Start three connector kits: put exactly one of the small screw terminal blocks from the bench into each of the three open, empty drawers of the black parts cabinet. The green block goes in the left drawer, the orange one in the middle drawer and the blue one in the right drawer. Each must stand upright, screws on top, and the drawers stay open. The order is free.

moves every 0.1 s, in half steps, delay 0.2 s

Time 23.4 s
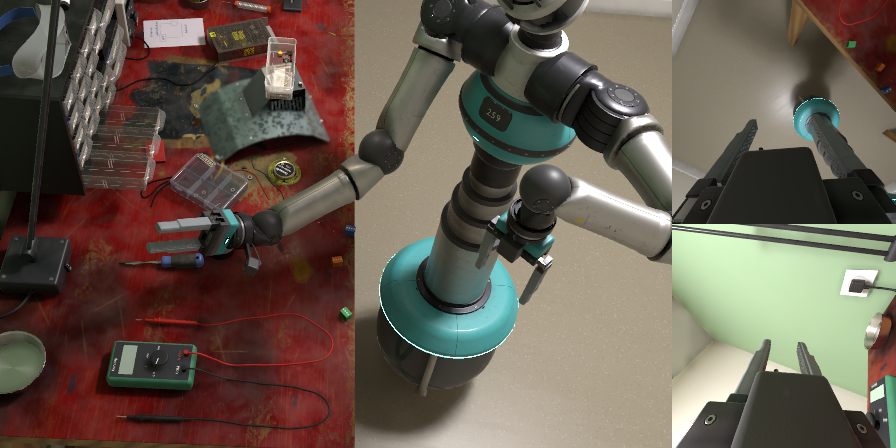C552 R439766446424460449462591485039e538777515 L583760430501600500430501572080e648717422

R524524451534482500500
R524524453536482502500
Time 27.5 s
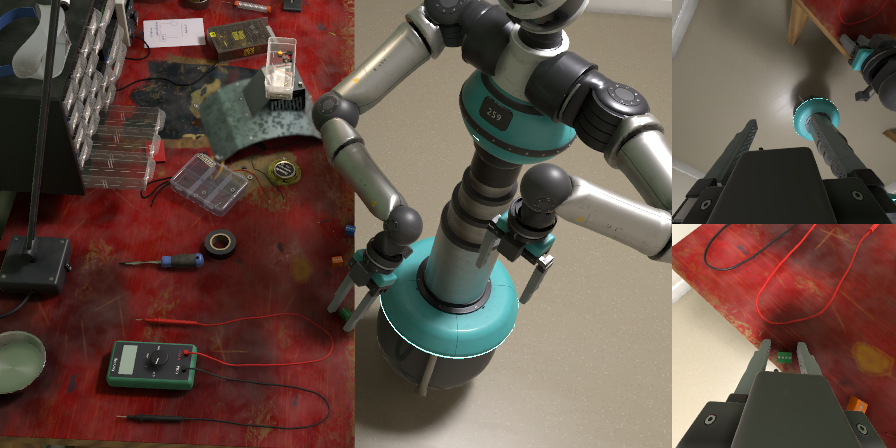C552 R521816442460586469439500579039e515760521 L583760430501600500430501572080e648717422

R502506502
R506496506502498498500
R511494511
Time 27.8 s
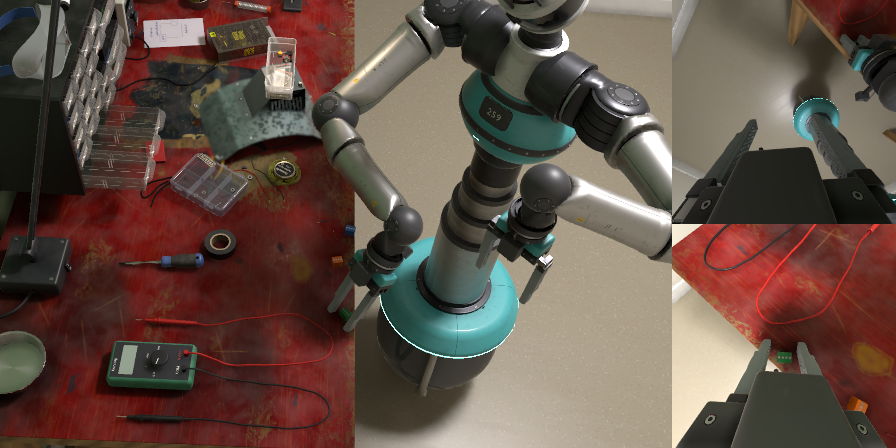C552 R521816442460586469439500579039e514760521 L583760430501600500430501572080e648718422

R513492511500498500500 L500498500
R508496508
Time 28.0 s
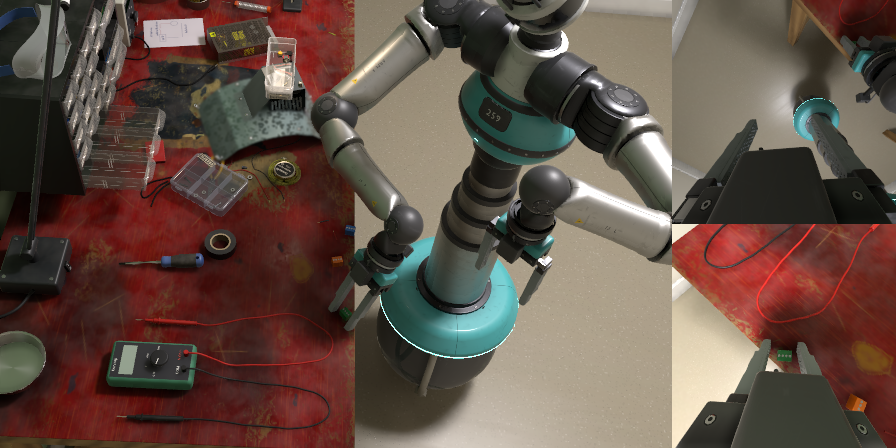C552 R522815443460587470438500579039e514760521 L583760430501600500430501572080e648718422

hold
hold
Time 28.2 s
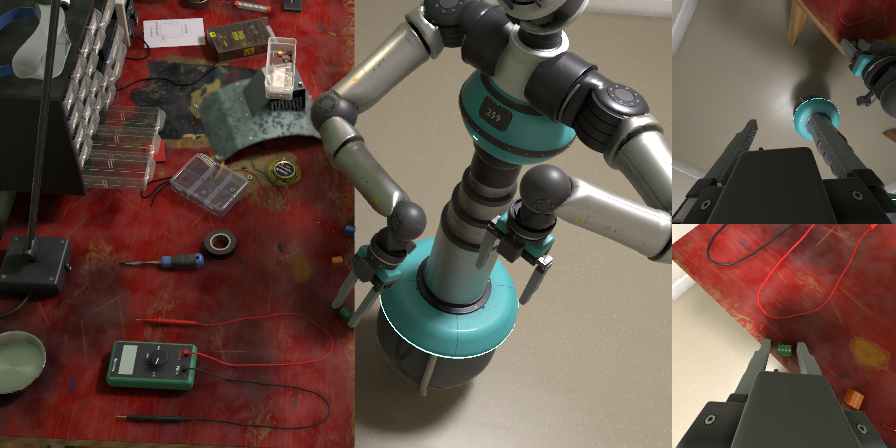C552 R523815444461587469438500578039e514760521 L583760429501600500430501572080e648717422

hold
R500500500500500500462
hold
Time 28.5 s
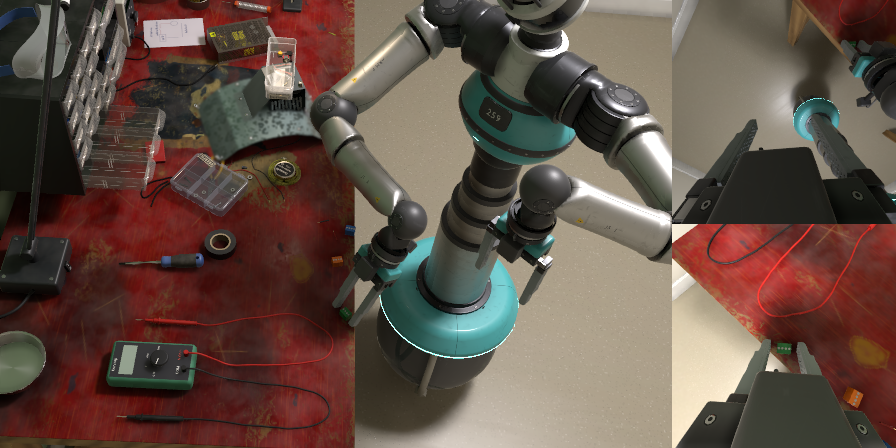C552 R523815444461587469438499578039e514760522 L583760429501600500430501572080e648717422

hold
hold
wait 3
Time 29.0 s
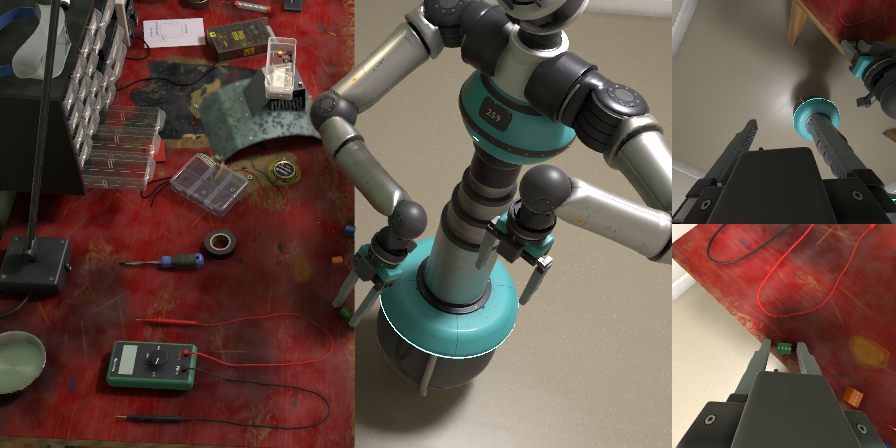C552 R523815444461587469438499578033e514760522 L583760429501600500430501572080e648717422

hold
R498498500
